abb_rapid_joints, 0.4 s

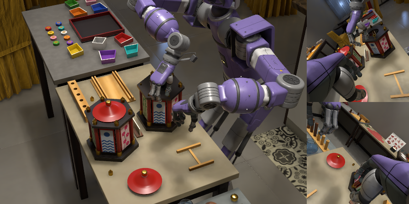R joints 134 2 -101 111 66 -74 95, 410 154 201, 0 0 -100, 94 35 0, 32, tips 15 23 124, 24 70 125, 6 70 125, -10 40 66. L joints 107 86 -73 99 122 -78 -57, 417 368 221, 0 0 -100, -36 93 0, 32, tips 15 -23 125, 24 -70 126, 7 -70 126, -10 -40 66. Torso joints 444. Base. Camera 988 1440 1270, -30 -73 -61, -92 40 -2
T_ROB_R: MoveAbsJ [133.5,2.4,-100.6,110.6,66.3,-74.1,94.8], vmax, fine, tool0;
T_ROB_R: g_MoveTo 31.8;
T_ROB_R: Set_thumb [15.2,23.3,124.1];
T_ROB_R: Set_index [23.7,70.0,125.1];
T_ROB_R: Set_middle [6.0,70.1,125.0];
T_ROB_R: Set_ring [-9.8,40.4,65.9];
T_ROB_L: MoveAbsJ [106.5,86.4,-72.7,99.0,121.7,-78.5,-57.2], vmax, fine, tool0;
T_ROB_L: g_MoveTo 32.1;
T_ROB_L: Set_thumb [15.3,-23.2,124.7];
T_ROB_L: Set_index [24.1,-70.3,125.5];
T_ROB_L: Set_middle [6.6,-70.3,125.8];
T_ROB_L: Set_ring [-10.0,-39.8,65.7];
Set_torso [444.1];
Set_base [0.0,0.0,0.0];

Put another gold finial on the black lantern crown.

T_ROB_R: MoveAbsJ [133.5,2.5,-100.6,110.7,66.3,-74.1,94.8], vmax, fine, tool0;
T_ROB_R: Set_thumb [14.9,23.1,123.9];
T_ROB_R: Set_index [23.7,70.1,125.1];
T_ROB_R: Set_middle [6.0,70.2,125.0];
T_ROB_R: Set_ring [-9.7,40.4,66.0];
T_ROB_L: MoveAbsJ [106.5,86.4,-72.7,99.1,121.7,-78.5,-57.1], vmax, fine, tool0;
T_ROB_L: g_MoveTo 32.0;
T_ROB_L: Set_thumb [15.5,-22.8,124.7];
T_ROB_L: Set_index [24.1,-69.8,125.5];
T_ROB_L: Set_middle [6.6,-69.9,125.8];
T_ROB_L: Set_ring [-10.0,-40.3,65.0];
Set_base [15.0,14.3,0.2];
